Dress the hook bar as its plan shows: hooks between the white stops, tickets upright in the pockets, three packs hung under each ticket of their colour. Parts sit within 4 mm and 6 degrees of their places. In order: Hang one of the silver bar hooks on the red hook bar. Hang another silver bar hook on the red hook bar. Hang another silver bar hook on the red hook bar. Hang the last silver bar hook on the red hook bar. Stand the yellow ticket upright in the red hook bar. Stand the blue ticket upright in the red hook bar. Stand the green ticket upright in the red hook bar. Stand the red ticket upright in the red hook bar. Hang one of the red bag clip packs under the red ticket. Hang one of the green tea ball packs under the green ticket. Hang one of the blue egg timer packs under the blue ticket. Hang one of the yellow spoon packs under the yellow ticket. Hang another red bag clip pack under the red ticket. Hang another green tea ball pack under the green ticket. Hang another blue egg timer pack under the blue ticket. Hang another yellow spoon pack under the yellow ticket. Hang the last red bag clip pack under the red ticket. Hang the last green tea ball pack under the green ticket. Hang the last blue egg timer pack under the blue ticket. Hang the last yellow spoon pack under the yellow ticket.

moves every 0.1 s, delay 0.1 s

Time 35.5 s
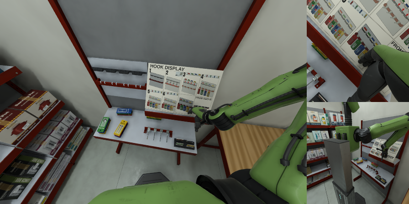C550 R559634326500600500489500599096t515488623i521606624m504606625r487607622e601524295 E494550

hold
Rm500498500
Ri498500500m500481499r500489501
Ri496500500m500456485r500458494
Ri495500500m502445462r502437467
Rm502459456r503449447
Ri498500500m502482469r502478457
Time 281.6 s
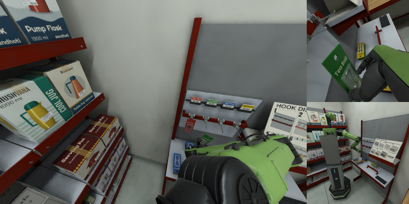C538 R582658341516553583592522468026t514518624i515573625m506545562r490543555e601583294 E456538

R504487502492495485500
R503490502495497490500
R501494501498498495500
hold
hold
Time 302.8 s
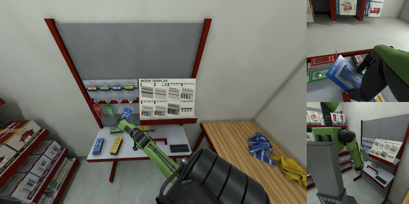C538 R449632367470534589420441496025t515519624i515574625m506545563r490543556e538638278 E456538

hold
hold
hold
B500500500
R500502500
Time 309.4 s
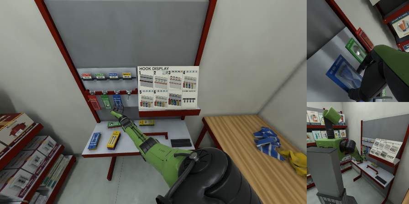C538 R428633409495469595400501495025t515519624i515574625m506545563r490543556e497618310 E456538

Rt500503500i500497500
Rt500499500i500501500
Rt500498500i500502500
Rt500497500i500503500
Rt500496500i500504500
Rt500498500m500499502r500499502
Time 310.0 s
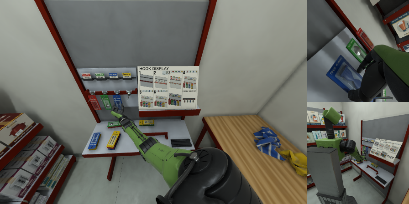C538 R428633409495469595400501495031t515516624i515577625m506545563r490543556e497618310 E456538

Rt500499500m500499506r500499505
R500500499t500497500i500504500r500499505
R500501495t500495500i500505500m500500506r500499505
R500503489500499499500m500500506r500499505
R501506481r500499504
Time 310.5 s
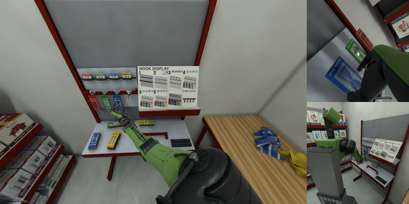C538 R428634407494470595400501494038t515511624i515583625m506544571r490541563e498620308 E456538

R501508475500498500500m500500503r500499503
R500513470497497500500
R497518468492497500500
R494523470486497500500
R491525475481497501500
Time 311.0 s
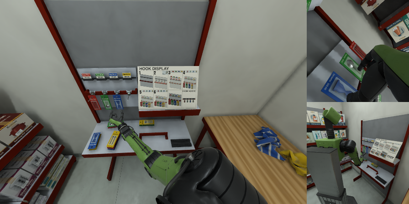C538 R427642393490481598401501490039t515510624i515584625m506544574r490540566e504630295 E456538

R488528480478498501500
R488529483476499501500
R487529484475500501500
R488528484475501501500
R488526483475502501500
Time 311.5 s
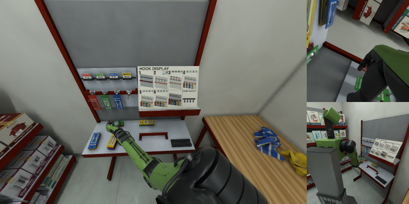C538 R421659383488524596401494490039t515510624i515584625m506544574r490540566e501632289 E456538

R489526482474502500500
R489525481474503499500
R490524480475504499500
R492522479476505499500
R493520478477505498500
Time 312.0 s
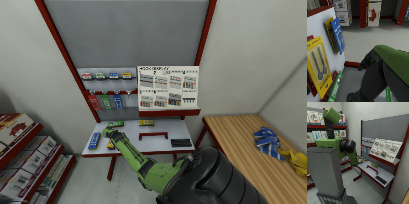C538 R417674372495565576400492500039t515510624i515584625m506544574r490540566e496630289 E456538

R494517479479505497500
R496514482482505497500
R498511486487504498500
R499507490492502499500
R499503494496501499500
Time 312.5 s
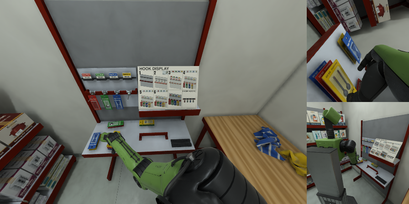C538 R415682363503583555400498509039t515510624i515584625m506544574r490540566e492628289 E456538

hold
hold
hold
R501504503
R501509505
R501513508500501499500
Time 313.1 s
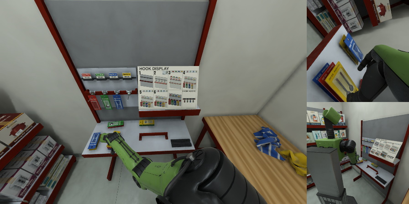C538 R415683363504584554400499509039t515510624i515584625m506544574r490540566e491627290 E456538

R501514509
R501511508500501499500
R501509506
R500506505
R500506503
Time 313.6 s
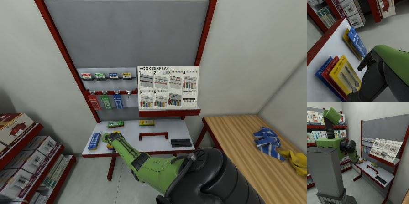C538 R416689367506584554401500511039t515510624i515584625m506544574r490540566e489623295 E456538

R500503502
R501501501500500500500
hold
R500500499t500506500i500495500
hold
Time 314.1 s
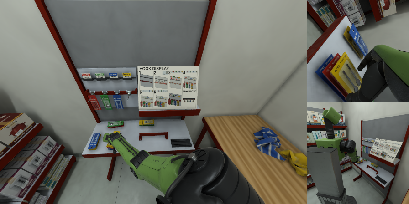C538 R416690368506584554401500511039t515510624i515584625m506544574r490540566e488623296 E456538

Ri500495500
R500500500t500504500i500495500
Rt500503500i500495500
Rt500503500i500495500
Rt500503500i500494500
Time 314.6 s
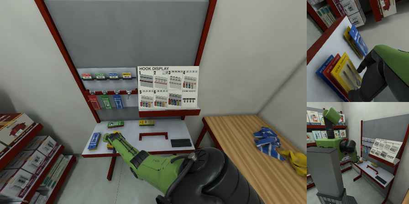C538 R416690368506584554401500511027t515517624i515575626m506544574r490540566e488623296 E456538

Rt500504500i500499500
Rt501503500i501496499
Rt501507499i501492498m500500498r500500498
Rt501509499i501489498m500500497r500500497
Rm500500497
